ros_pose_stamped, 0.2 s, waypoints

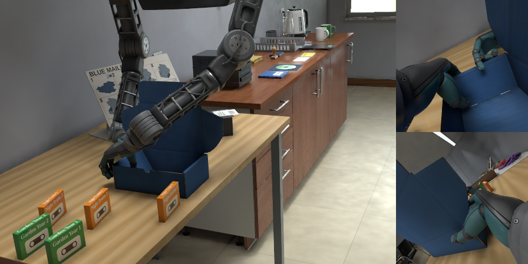R 290 -101 82, 35 92 -16, 93 -32 20, 49, tips 15 2 124, 14 88 125, 6 43 74, -10 40 66. L 390 -128 41, -19 -13 -97, 10 98 -15, 48, tips 15 -12 124, 21 -75 125, 4 -76 125, -13 -76 121. Base. Camera 1730 561 644, -90 -29 -31, -29 96 -7
right_pose: {position: {x: 0.2904, y: -0.1012, z: 0.0816}, orientation: {x: -0.581, y: -0.494, z: -0.568, w: 0.309}}
right_gripper: {position: 0.0486}
right_thumb: {thumb_x: 0.0148, thumb_y: 0.0020, thumb_z: 0.1244}
right_index: {index_x: 0.0137, index_y: 0.0879, index_z: 0.1253}
right_middle: {middle_x: 0.0057, middle_y: 0.0433, middle_z: 0.0742}
right_ring: {ring_x: -0.0098, ring_y: 0.0404, ring_z: 0.0661}
left_pose: {position: {x: 0.3903, y: -0.1284, z: 0.0410}, orientation: {x: -0.058, y: -0.992, z: 0.069, w: 0.091}}
left_gripper: {position: 0.0484}
left_thumb: {thumb_x: 0.0153, thumb_y: -0.0122, thumb_z: 0.1240}
left_index: {index_x: 0.0206, index_y: -0.0754, index_z: 0.1253}
left_middle: {middle_x: 0.0043, middle_y: -0.0757, middle_z: 0.1249}
left_ring: {ring_x: -0.0127, ring_y: -0.0764, ring_z: 0.1215}
base: {forward: 0.0000, left: 0.0000, turn_left: 0.000}

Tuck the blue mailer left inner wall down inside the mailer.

right_pose: {position: {x: 0.2892, y: -0.1075, z: 0.0892}, orientation: {x: -0.586, y: -0.501, z: -0.560, w: 0.303}}
right_gripper: {position: 0.0500}
right_thumb: {thumb_x: 0.0147, thumb_y: 0.0020, thumb_z: 0.1243}
right_index: {index_x: 0.0139, index_y: 0.0905, index_z: 0.1252}
right_middle: {middle_x: 0.0056, middle_y: 0.0434, middle_z: 0.0744}
right_ring: {ring_x: -0.0098, ring_y: 0.0404, ring_z: 0.0665}
left_pose: {position: {x: 0.3897, y: -0.1316, z: 0.0280}, orientation: {x: -0.058, y: -0.992, z: 0.071, w: 0.090}}
left_gripper: {position: 0.0448}
left_thumb: {thumb_x: 0.0149, thumb_y: -0.0117, thumb_z: 0.1240}
left_index: {index_x: 0.0206, index_y: -0.0703, index_z: 0.1253}
left_middle: {middle_x: 0.0035, middle_y: -0.0724, middle_z: 0.1254}
left_ring: {ring_x: -0.0127, ring_y: -0.0714, ring_z: 0.1215}
base: {forward: 0.0000, left: 0.0001, turn_left: 0.000}
